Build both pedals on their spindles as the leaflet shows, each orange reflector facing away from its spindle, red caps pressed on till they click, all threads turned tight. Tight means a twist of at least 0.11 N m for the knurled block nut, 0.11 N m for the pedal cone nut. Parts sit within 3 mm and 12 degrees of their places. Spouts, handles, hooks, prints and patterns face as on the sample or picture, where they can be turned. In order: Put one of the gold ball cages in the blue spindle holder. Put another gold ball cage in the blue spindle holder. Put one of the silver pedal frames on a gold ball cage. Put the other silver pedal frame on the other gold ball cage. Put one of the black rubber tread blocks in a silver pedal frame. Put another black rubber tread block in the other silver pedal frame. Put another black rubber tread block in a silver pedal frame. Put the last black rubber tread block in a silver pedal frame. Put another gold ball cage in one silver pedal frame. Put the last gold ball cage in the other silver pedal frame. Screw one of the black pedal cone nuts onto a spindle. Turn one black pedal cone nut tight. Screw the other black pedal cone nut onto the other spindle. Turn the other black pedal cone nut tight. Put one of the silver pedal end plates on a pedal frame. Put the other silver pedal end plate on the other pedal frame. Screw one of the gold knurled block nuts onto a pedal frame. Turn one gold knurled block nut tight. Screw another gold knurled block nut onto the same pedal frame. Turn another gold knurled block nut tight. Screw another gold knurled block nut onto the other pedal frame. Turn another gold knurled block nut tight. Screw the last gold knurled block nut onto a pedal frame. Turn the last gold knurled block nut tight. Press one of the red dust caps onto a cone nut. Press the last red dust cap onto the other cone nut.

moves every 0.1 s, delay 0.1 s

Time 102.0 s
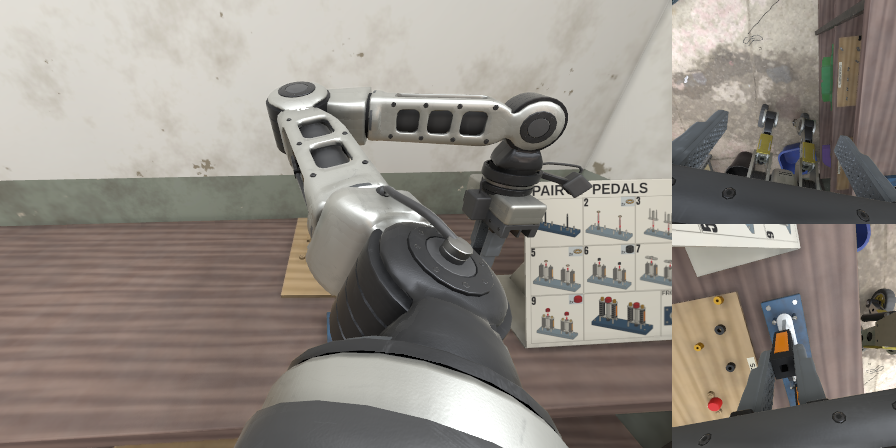C532 R559573335500600500506500400020e488520348 L394528227500600500527500596110e428486165 E426532

R500515500
R500524500
R500530500
R500531500
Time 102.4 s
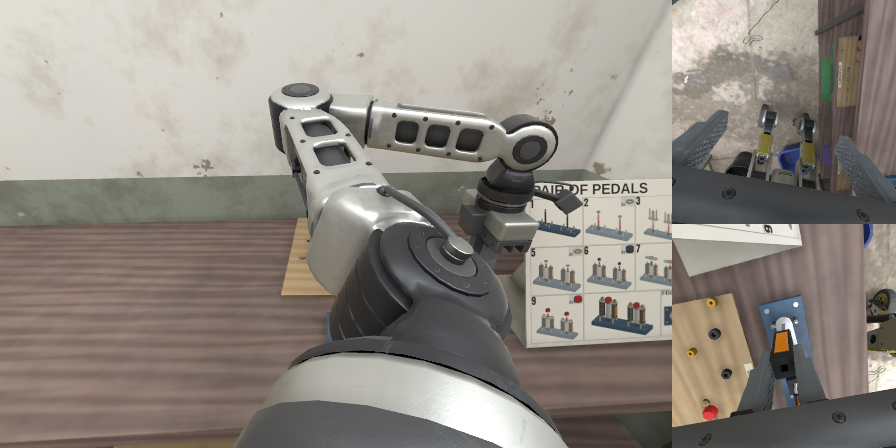C532 R559581335500600500506500400020e488520348 L394528227500600500527500596110e428486165 E426532

R500528500
R500521500
R500513500
hold
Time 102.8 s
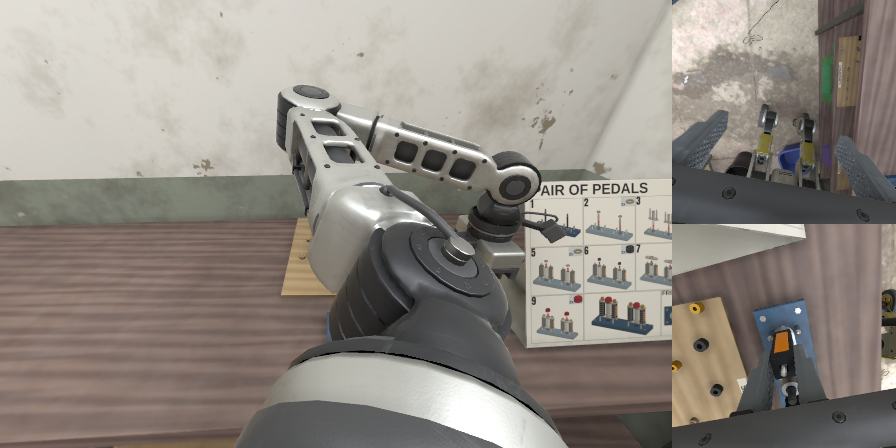C532 R559592335500600500506500400021e490521349 L394528227500600500527500596110e428486165 E426532

hold
hold
R500500500500500500510
R500500500500500500509
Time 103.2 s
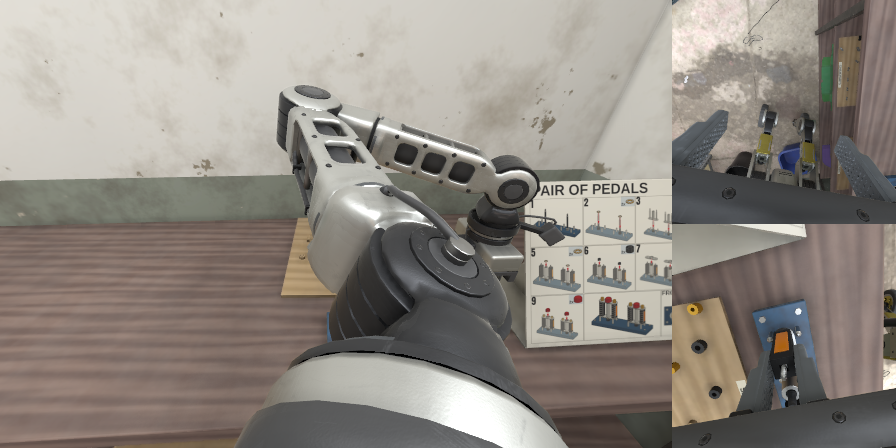C532 R559592335500600500506500400023e490521349 L394528227500600500527500596110e428486165 E426532

hold
hold
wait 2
R500485500
R499471502500501500500
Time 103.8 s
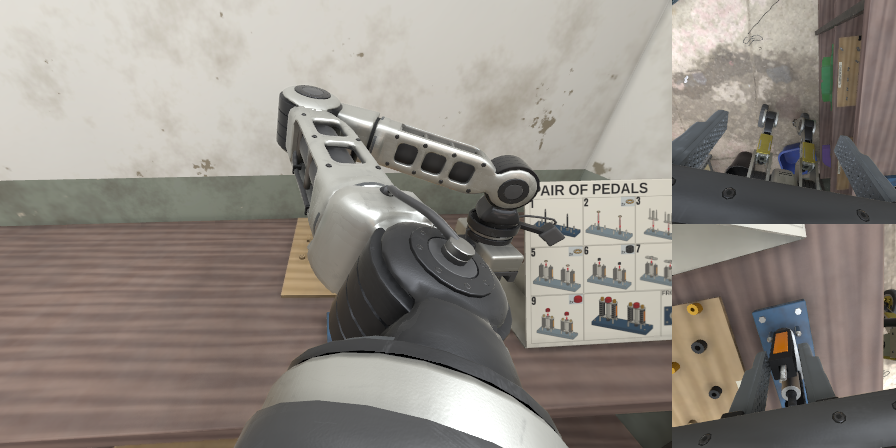C532 R559592335500600500506500400030e490521349 L394528227500600500527500596110e428486165 E426532

R493469508500504500500
R487475516500508500500
R482488525500513500500
R480501533500516500500
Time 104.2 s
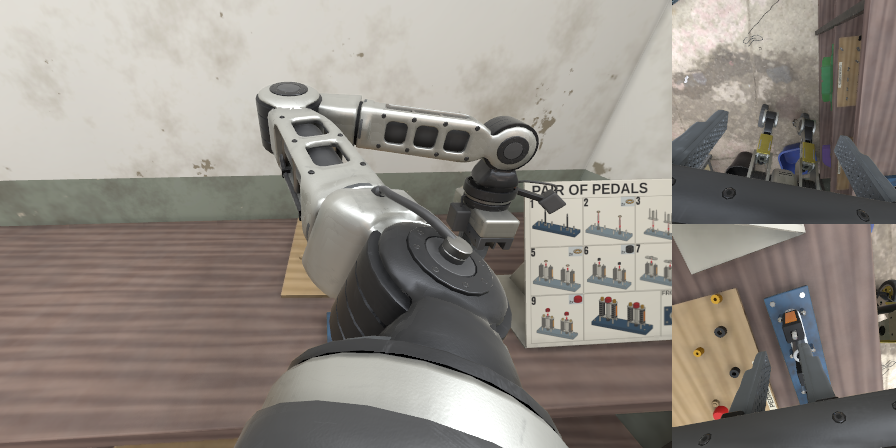C532 R555580340500600500496500400030e484520347 L394528227500600500527500596110e428486165 E426532

R483509538500517500500
R488512540500518500500
R495513541500518501500
R501513542500517501500
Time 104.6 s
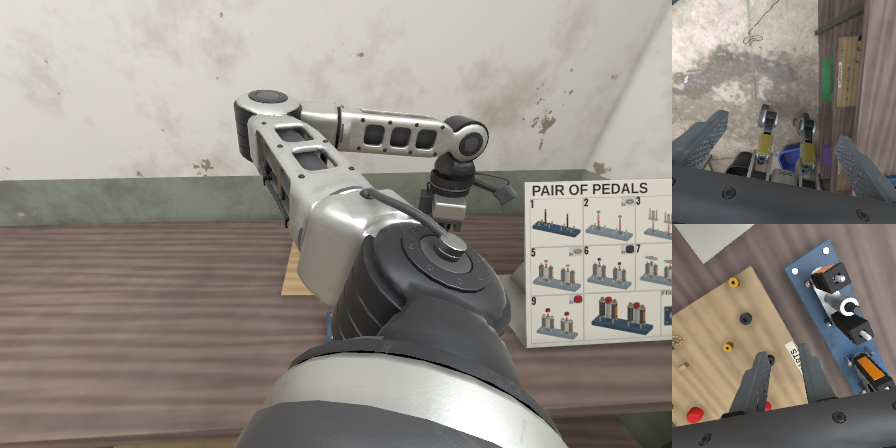C532 R548584359500600500467500405030e478522344 L394528227500600500527500596110e428486165 E426532

R507514542501517500500
R512514541501518500500
R516514539501518500500
R518514538501518500500
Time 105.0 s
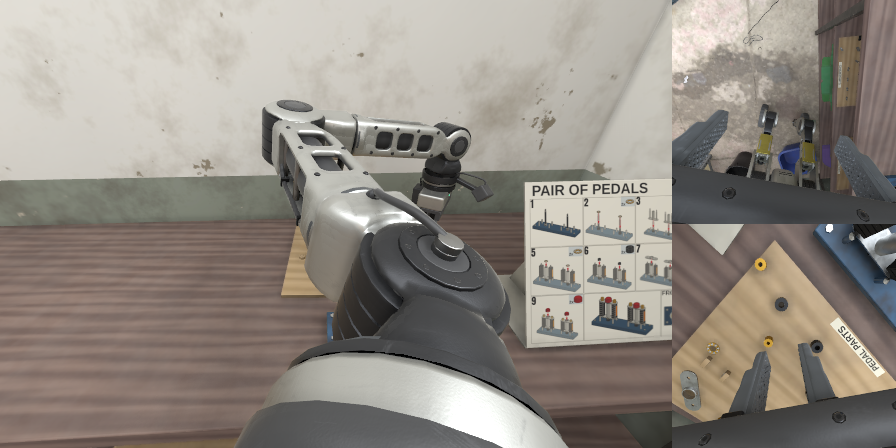C532 R553590378500600500444500417030e488526349 L394528227500600500527500596110e428486165 E426532

R519514537500518500500
R520515536500517499500
R519517534501516499500
R517518530501515500500
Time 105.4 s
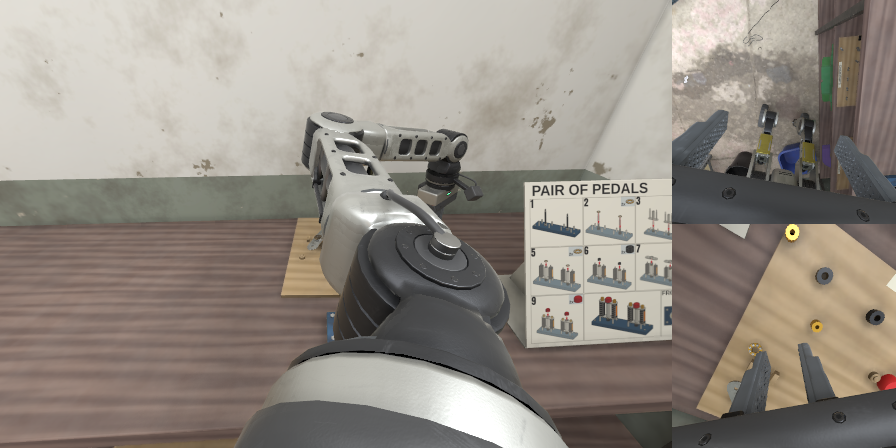C532 R560596392501600499426500432030e498530353 L394528227500600500527500596110e428486165 E426532

R513517523501511500500
R509515515501507500500
R504509507
R502503502
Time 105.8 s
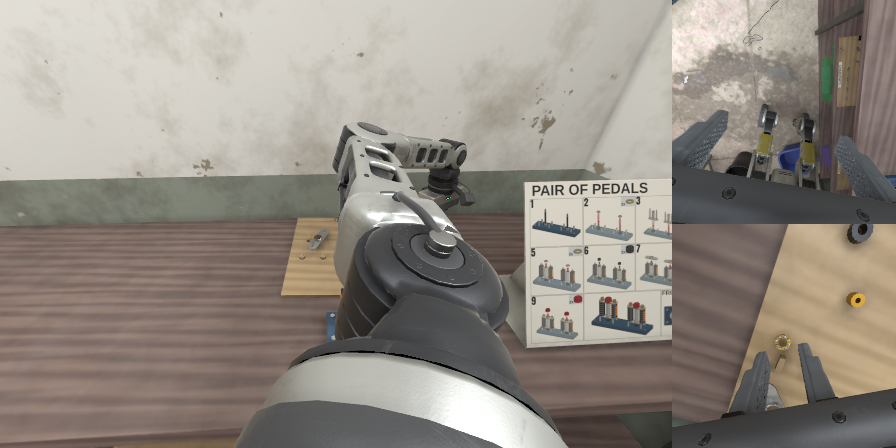C532 R565604401500600500417500444030e512534354 L394528227500600500527500596110e428486165 E426532

hold
R500500500
R500502500
R499511500
R500520499
